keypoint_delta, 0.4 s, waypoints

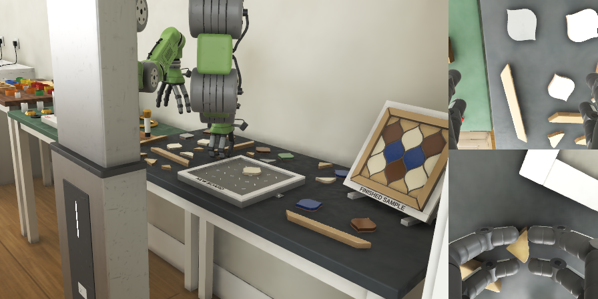R 4 458 1421, 0 100 0, -37 0 -93, 7, tips 18 -11 131, 18 12 130, -18 12 130, -18 -12 130. L -189 326 1642, 0 100 0, 68 0 -74, 126, tips 18 74 147, 18 -74 147, -18 -74 147, -18 74 147. Base. Camera 463, 1 29 96, 100 -3 0

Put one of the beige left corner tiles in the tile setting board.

R500500500498500494502500505t500501499i500497499m500497499r500503499 L500500500 B500500500
